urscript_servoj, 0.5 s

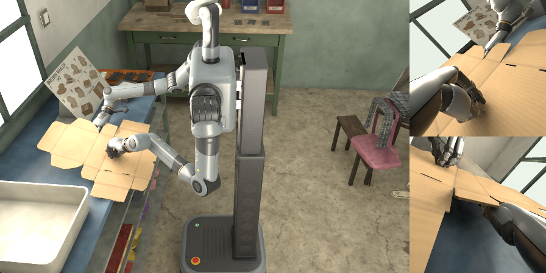R joints 26 30 -14 64 92 -64 -78, 616 -207 815, 14 34 -93, 36 86 37, 26, tips 58 103 74, 33 139 101, 6 153 101, -22 144 97. L joints -3 14 -45 109 -12 -42 24, 489 -26 871, 30 -17 -94, -81 47 -35, 0, tips 16 -41 123, 24 -52 124, 6 -50 124, -13 -51 121. Torso joints 727. Base. Camera 38 1290 1981, 3 -79 -61, -100 -2 -2
servoj([0.4518, 0.5286, -0.2436, 1.1220, 1.6025, -1.1124, -1.3693]) # right
rq_move(185) # right
set_thumb([0.058, 0.103, 0.074]) # right
set_index([0.033, 0.139, 0.101]) # right
set_middle([0.006, 0.153, 0.101]) # right
set_ring([-0.022, 0.144, 0.097]) # right
servoj([-0.0576, 0.2426, -0.7804, 1.9038, -0.2155, -0.7353, 0.4122]) # left
rq_move(255) # left
set_thumb([0.016, -0.041, 0.123]) # left
set_index([0.024, -0.052, 0.124]) # left
set_middle([0.006, -0.050, 0.124]) # left
set_ring([-0.013, -0.051, 0.121]) # left
set_torso([0.727])
set_base([0.000, 0.000, 0.0000])

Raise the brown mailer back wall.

servoj([0.4577, 0.5279, -0.2423, 1.1116, 1.6058, -1.1159, -1.3744]) # right
rq_move(181) # right
set_index([0.033, 0.143, 0.097]) # right
set_ring([-0.021, 0.144, 0.097]) # right
servoj([-0.0698, 0.2303, -0.7786, 1.8465, -0.2359, -0.6831, 0.4195]) # left
set_thumb([0.021, -0.069, 0.109]) # left
set_index([0.022, -0.033, 0.116]) # left
set_middle([0.006, -0.043, 0.120]) # left
set_ring([-0.013, -0.052, 0.121]) # left
set_base([0.000, 0.000, 0.0007])
